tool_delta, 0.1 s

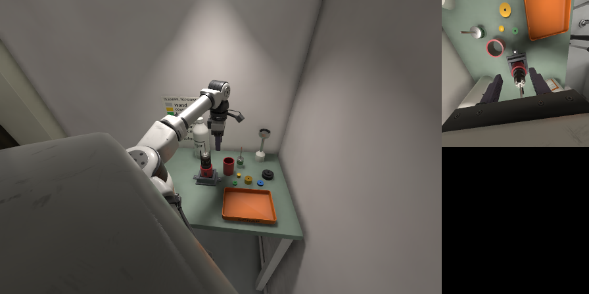R -9 358 538, -1 100 0, -10 -1 -99, 57. Base. Head 46 35. Camera 1479, 0 57 82, 100 0 0

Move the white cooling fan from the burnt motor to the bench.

R456500475500500498500 B500500500
